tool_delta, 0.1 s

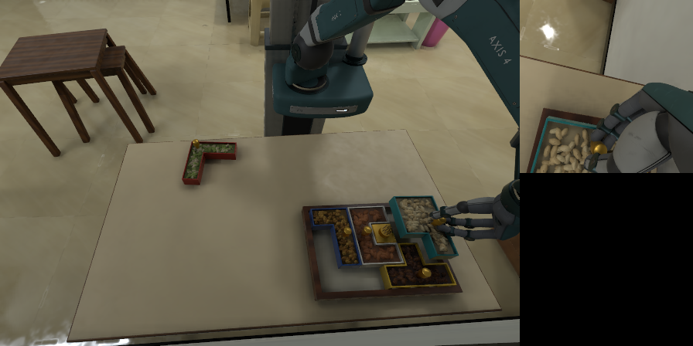R 363 466 195, -53 79 29, 70 61 -37, 14, tips 15 28 125, 24 57 126, 6 57 125. Base. Camera 1346, -1 83 56, 100 1 0

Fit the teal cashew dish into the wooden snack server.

R500502503500500500486t500509498i499494498m500495498 B500500500
